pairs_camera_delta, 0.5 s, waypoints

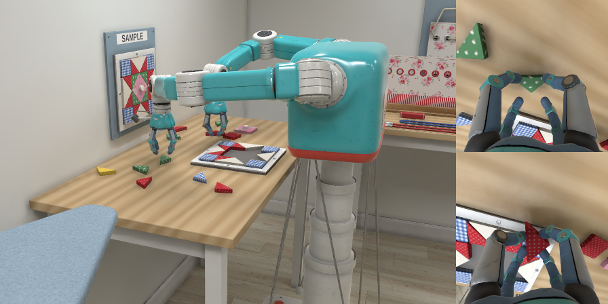R -45 -71 1759, 0 95 31, 76 -20 62, 28, tips 0 -18 121, 23 0 122, 0 24 122, -18 0 121. L -217 -11 1622, -1 95 31, -76 -21 61, 47, tips 0 31 123, 31 0 123, 0 -30 123, -31 0 123. Base. Camera 535, 1 -95 -31

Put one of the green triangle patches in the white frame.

R: position x=+54 y=+28 z=-76 rotation rx=-0.3 ry=+30.2 rz=+9.4 grip=-15 thumb thumb_x=+1 thumb_y=+16 thumb_z=-8 index index_x=-34 index_y=+5 index_z=-23 middle middle_x=+5 middle_y=-34 middle_z=-22 ring ring_x=+22 ring_y=+6 ring_z=-13 | L: position x=+0 y=+0 z=+1 rotation rx=+0.0 ry=+0.2 rz=+0.2 index index_x=-1 index_y=+0 index_z=+0 middle middle_x=+0 middle_y=+0 middle_z=+0 ring ring_x=+0 ring_y=+0 ring_z=+0 | base forward=+0 left=+0 turn_left=+0.0
